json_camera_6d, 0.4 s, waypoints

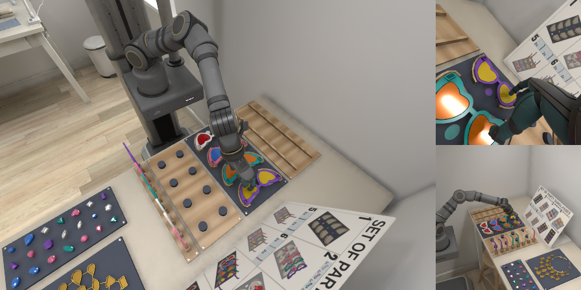R 72 104 624, -8 47 88, 59 73 -33, 47, tips 12 -1 102, 13 80 103, 5 37 62. Base. Camera 1434, -2 -57 -82
{"arm": {"position": [0.072, 0.104, 0.624], "rotation": [0.803, -0.493, 0.335, 0.590, 0.735, -0.334], "gripper": 0.047, "thumb": [0.012, -0.001, 0.102], "index": [0.013, 0.080, 0.103], "middle": [0.005, 0.037, 0.062]}, "base": [0.000, 0.000, 0.000]}

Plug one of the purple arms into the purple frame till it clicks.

{"arm": {"position": [0.070, 0.053, 0.551], "rotation": [0.803, -0.494, 0.334, 0.591, 0.734, -0.335], "gripper": 0.047, "thumb": [0.013, -0.001, 0.102], "index": [0.012, 0.080, 0.103], "middle": [0.005, 0.037, 0.062]}, "base": [0.000, 0.000, 0.000]}
